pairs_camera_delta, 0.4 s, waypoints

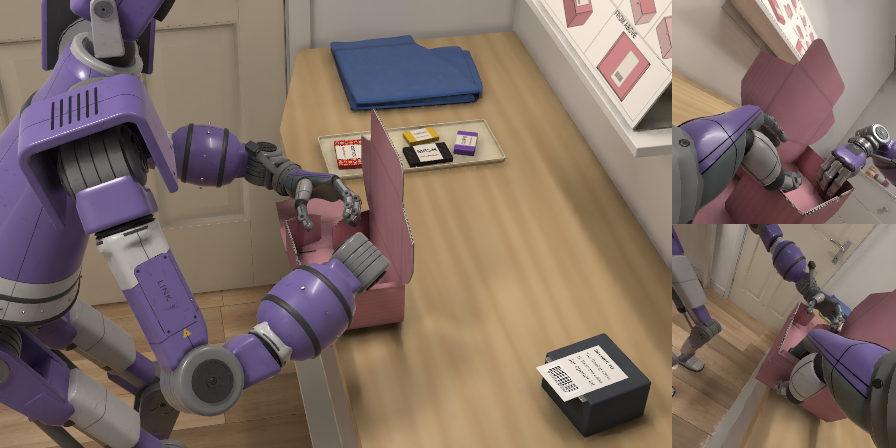R -4 150 1808, 0 79 61, -22 -60 77, 3, tips 16 40 122, 22 58 125, 4 58 124, -12 59 121. L -15 -7 1947, 13 74 -66, -96 27 11, 54, tips 18 -14 124, 21 -83 125, 4 -83 125, -10 -86 121. Base. Camera 2023, 0 -79 -61

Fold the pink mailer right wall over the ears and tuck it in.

R: position x=+1 y=+3 z=+0 rotation rx=+0.0 ry=+0.1 rz=+0.0 grip=-3 thumb thumb_x=+3 thumb_y=+29 thumb_z=-15 index index_x=-2 index_y=-21 index_z=-10 middle middle_x=+0 middle_y=-12 middle_z=-6 ring ring_x=+1 ring_y=-5 ring_z=-2 | L: position x=+0 y=+5 z=+2 rotation rx=-0.6 ry=-0.5 rz=+0.6 grip=+4 thumb thumb_x=-2 thumb_y=+3 thumb_z=+0 index index_x=+0 index_y=+0 index_z=+0 ring ring_x=-3 ring_y=+1 ring_z=+1 | base forward=+0 left=+0 turn_left=+0.0
